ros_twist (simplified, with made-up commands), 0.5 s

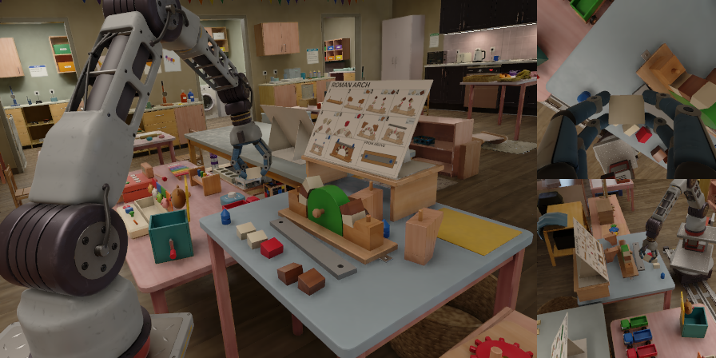R 895 -226 166, 1 -15 -99, -19 -97 14, 42, tips 18 -29 146, 18 29 146, -18 29 146, -18 -29 146. Base. Camera -126 -319 472, 95 5 -31, 2 -100 -9

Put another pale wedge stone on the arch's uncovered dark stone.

twist: {linear: {x: -0.123, y: -0.189, z: 0.022}, angular: {x: 0.01, y: 0.31, z: 0.54}}
gripper: {position: 0.027}
thumb: {thumb_x: 0.000, thumb_y: 0.000, thumb_z: 0.000}
index: {index_x: 0.000, index_y: 0.000, index_z: 0.000}
middle: {middle_x: 0.000, middle_y: 0.000, middle_z: 0.000}
ring: {ring_x: 0.000, ring_y: 0.000, ring_z: 0.000}
cmd_vel: {linear: {x: 0.000, y: 0.000}, angular: {z: 0.000}}
